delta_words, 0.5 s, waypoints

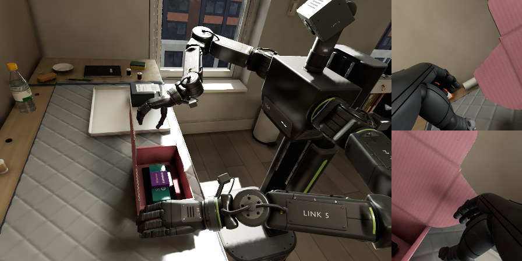R -98 488 654, -30 90 -30, -89 -38 -26, 51, tips 13 9 104, 18 73 105, 3 73 105, -11 72 102, -22 72 93. L -26 457 273, -55 82 15, 82 51 23, 53, tips 12 -6 105, 18 -72 105, 3 -72 105, -10 -73 102, -23 -74 92. Base. Camera 644, 8 60 79, 99 -13 0

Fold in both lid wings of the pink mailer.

R left 100 up 20 away 35 tipnear 7 ccw 1 tipleft 7 open 2t500498500i500500500m500499500r500500500l499502499 L left 84 down 8 near 8 tipaway 0t500500500i500500500m500500500r500500500 B500500499
